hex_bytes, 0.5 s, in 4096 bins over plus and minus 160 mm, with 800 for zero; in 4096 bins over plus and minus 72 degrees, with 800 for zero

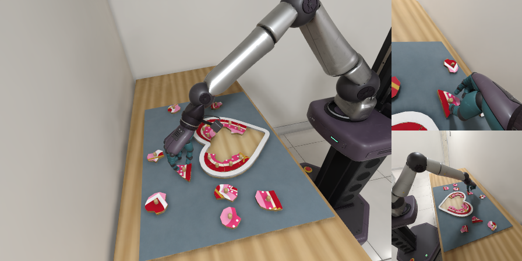R -99 510 436, 0 100 0, -82 0 -57, 14, tips 15 27 124, 15 67 126, 6 44 74, -10 40 66, -22 39 59. Base. Camera 561, -7 64 76, 99 11 0

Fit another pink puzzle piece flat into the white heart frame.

7F67FF8DE800800800F9E80185D801812778803800800800800800800800800800800800800
